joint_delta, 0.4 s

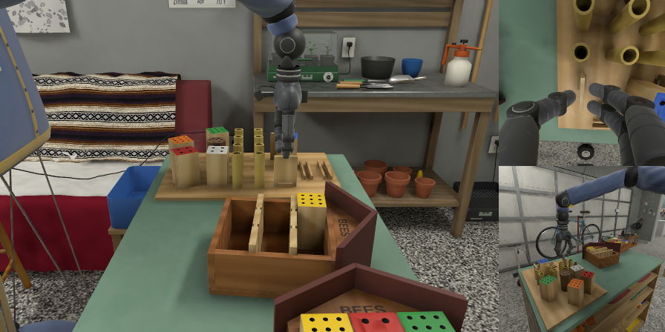R joints 111 10 -118 87 -67 22 77, 826 44 956, -1 0 -100, 2 100 0, 18, tips 0 -21 177, 15 20 178, -15 20 178. Torso joints 663. Base. Camera 719 -958 1319, 1 92 -38, 100 -1 0

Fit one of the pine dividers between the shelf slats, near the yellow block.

R486501498501507485502501t500500500i500501500m500500500 B500500500
